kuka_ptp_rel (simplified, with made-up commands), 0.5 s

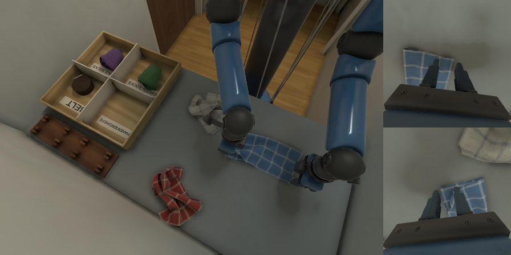R joints -35 16 67 0 -82 -61, 447 37 56, 1 0 -100, -100 -10 -1, 32. L joints 12 1 86 0 -87 -99, 427 290 55, 0 0 -100, 100 5 0, 36. Torso joints 791. Base. Camera 665 47 731, -31 -22 -93, -49 87 -4

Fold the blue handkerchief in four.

R: PTP_REL {A1 -0.79, A2 -1.43, A3 3.30, A4 0.45, A5 -2.06, A6 0.24}
R: GRIP(26.8)
L: PTP_REL {A1 -0.04, A2 -0.14, A3 0.26, A4 0.00, A5 -0.07, A6 0.04}
